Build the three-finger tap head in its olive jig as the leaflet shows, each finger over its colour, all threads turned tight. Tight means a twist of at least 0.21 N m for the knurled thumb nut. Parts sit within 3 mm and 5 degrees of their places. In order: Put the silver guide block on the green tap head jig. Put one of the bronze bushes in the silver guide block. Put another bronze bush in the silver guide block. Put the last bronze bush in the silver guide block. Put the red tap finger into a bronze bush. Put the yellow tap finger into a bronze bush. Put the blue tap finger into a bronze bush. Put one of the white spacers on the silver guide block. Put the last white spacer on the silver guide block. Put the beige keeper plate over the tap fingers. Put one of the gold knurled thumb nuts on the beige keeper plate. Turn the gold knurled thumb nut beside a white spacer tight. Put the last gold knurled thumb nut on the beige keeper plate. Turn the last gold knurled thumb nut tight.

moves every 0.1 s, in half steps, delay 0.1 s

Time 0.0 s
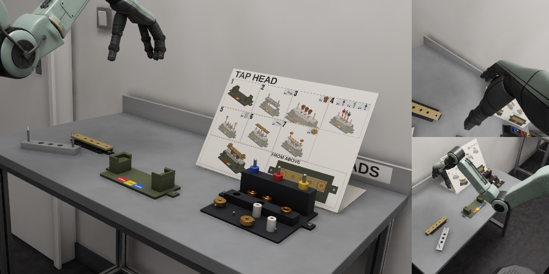C517 R450540563500600500570500572115t519487648i527625649m505626650r484626645e400531475

hold
R500504500
R500516500e500516500
R500530500e501532502
R500544500e500542500
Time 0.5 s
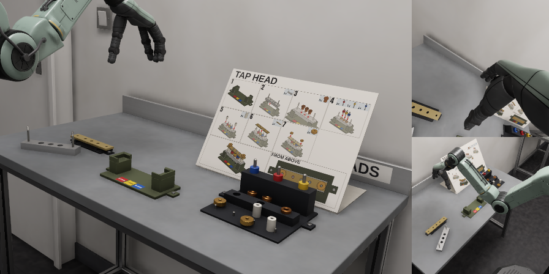C517 R450542563500600500570500572115t519487648i527625649m505626650r484626645e400533475

R500550500e497544497
R500550500e497544497
R500542500e500542500
R500540500e500542500
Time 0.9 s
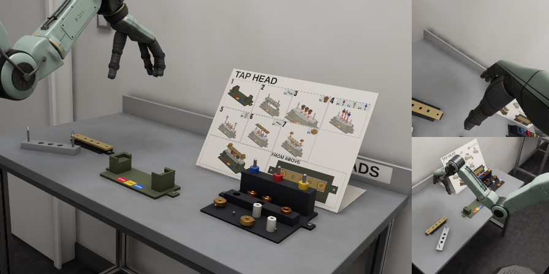C517 R450553563500600500570500572115t519487648i527625649m505626650r484626645e400542475

R500540500e500542500
R500542500e500542500
R499540498e500542500
R499536498e501540502
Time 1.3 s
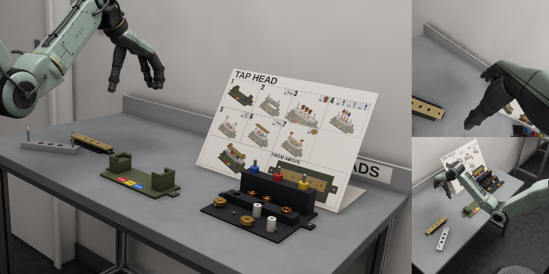C517 R450562563500600500570500572115t519487648i527625649m505626650r484626645e400552475

R500528500e502536506
R500514500e502522506
hold
hold
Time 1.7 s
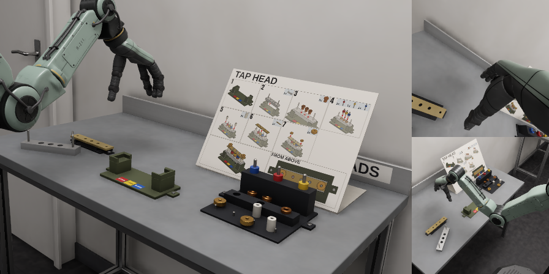C517 R450567563500600500570500571115t519487648i527625649m505626650r484626645e400559475

hold
R500502500
Rt500501500i500499500m500499500r500499500
R487506500500498500500t500504501i500496501m500496500r500496500
R469514497500494500500t500507501i500493501m500493500r500493500
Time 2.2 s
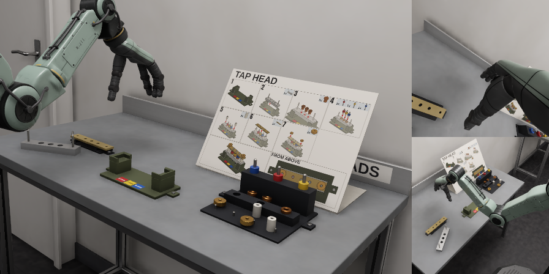C517 R450567563500600500570500572115t519488648i527625649m505626650r484626645e400559475

R446522495500488500500t500509501i500491500m500490500r500491500
R428530495500482500500t500510500i500490500m500489500r500490500
R418536495500476500500t500510500i500491500m500489500r500489500
R417536494500474500500t500510500i500490500m500490500r500489500
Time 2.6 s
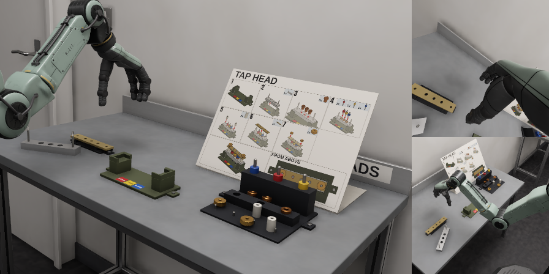C517 R441571563500600500565500576100t520496649i527615650m505616650r484617645e395563471

R417536494500472500500t500511500i500490500m500490500r500489500
R417536494500470503500t500501500i500501500m500499500r500495500
R417536494500470503500t500509500i500497500m500497500r500496500
R418536495500470500500t499500500
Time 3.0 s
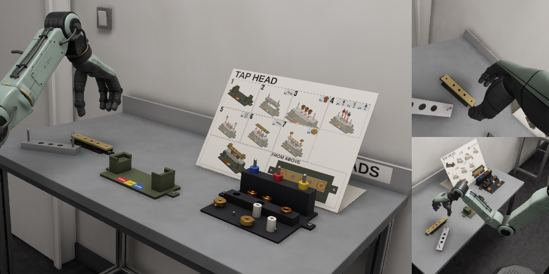C517 R420580561500600500545500589075t520509649i527603650m505603650r484602645e388568463

R420536494500472500500t500503500m500495500r500497500
R422534494500476503500i500499500m500499500
R432528494500480503500t501512499i500494500m500497500
R445524496501486502500t500500499i500498500m500498500
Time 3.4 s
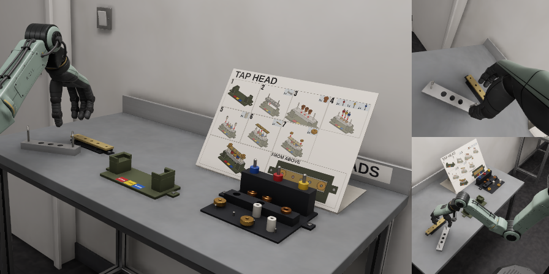C517 R402587560501600500525500597070t519512649i527601650m505600650r484600645e382571456

R459518498500492500500t500498500m500499500
R472512497500494500500t500496500
R486506499
hold
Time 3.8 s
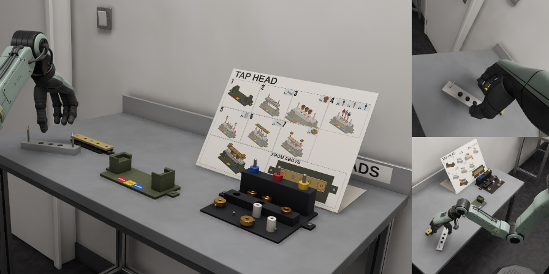C517 R392592559501600500517500598066t520514649i527599650m505599650r484599645e379573453

R500500500
hold
Rt500501500i500499500m500499500
R500508500t500505500i500496500m500496500r500496500
R500522500i500495500m500495500r500495500
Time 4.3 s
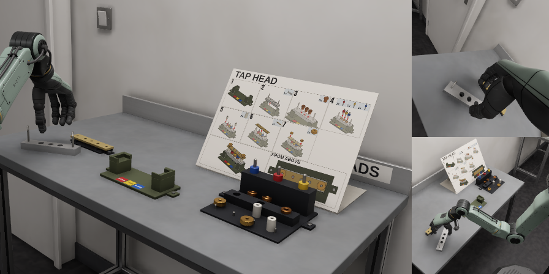C517 R392592559500600500517500599065t520514648i527598650m505599650r484599645e379573453

R500540500498500501500t500505500i500495500m500495500r500495500
R498554501t500504500i500495500m500495500r500495500
R497556500i500495500m500495500r500495500
R499546498t500503500i500495500m500495500r500495500
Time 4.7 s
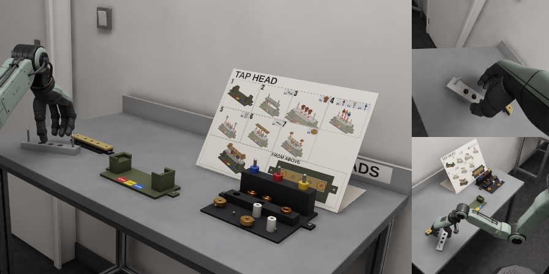C517 R392602560500600499517501599052t520521648i527591650m505592650r484592645e379573450

R500530500t499503500i500495500m500495500r500495500
R500518500t499504500i500495500m500495500r500495500
R500508500t500504500i500494500m500495500r500495500
Rt500504500i500494500m500495500r500495500
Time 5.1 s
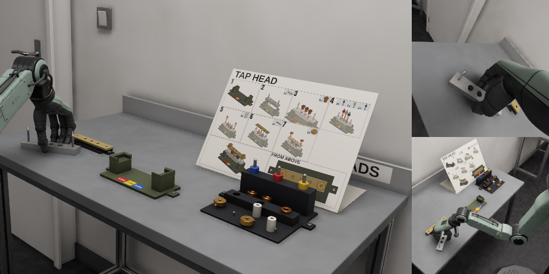C517 R392608560500600499517501599042t519524648i527585650m505585650r484586645e378574448

Rt500504500i500494500m500495500r500495500
Rt500504500i500497500m500495500r500495500
Rt500504500i500500499m500495500r500495500
Rt500502499i500497499m500499499r500494500
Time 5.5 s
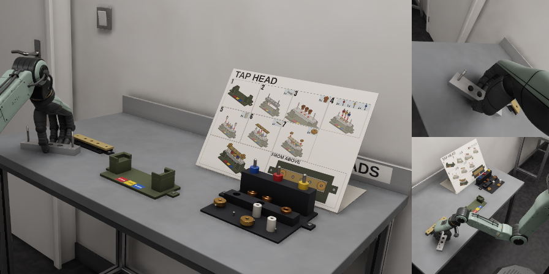C517 R392608560500600500517500599034t519527649i527580650m505580650r484580646e378574448

Rt501513497i500491498m500497498r500498499
Rt502524494i500486497m500495498r500497499
Rt502529492i500484496m500493498r500496499
R500500500r500497499
Rt502528492i499483495m500493498r500496499
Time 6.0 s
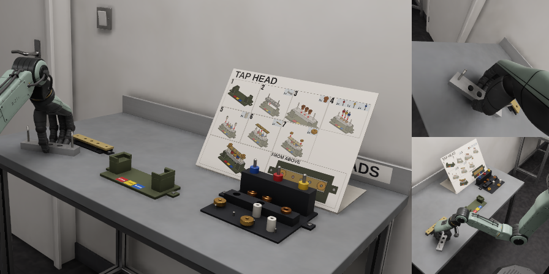C517 R392608560500600500517500599031t520529648i527578650m505579649r484578645e378574448

R503488497500502500500
R506472495
R524456485500506500500
R547444472500510500500
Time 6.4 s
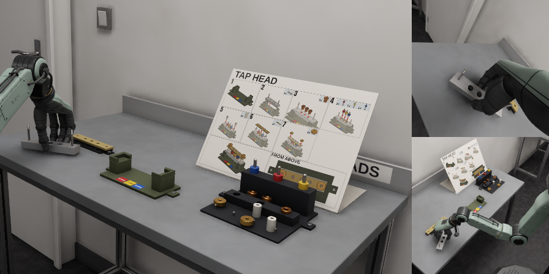C517 R392606559500600500518500598030t520529649i527579650m505578650r483577646e378574448

R562446459500512500500
R571452454500512500500
R575460453500512500500
R577466452500512500500
